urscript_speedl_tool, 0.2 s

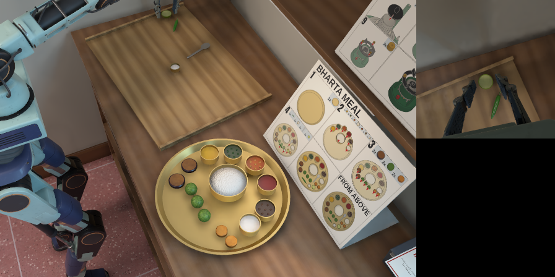R -167 1108 1495, -13 95 28, 91 1 41, 56. Base. Camera 1151, -1 79 62, 100 1 0

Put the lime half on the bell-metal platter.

speedl(in_tool([0.000, 0.000, 0.000, 0.00, 0.00, 0.00]), a=5)
rq_move(188)
set_base([0.000, 0.000, 0.00])
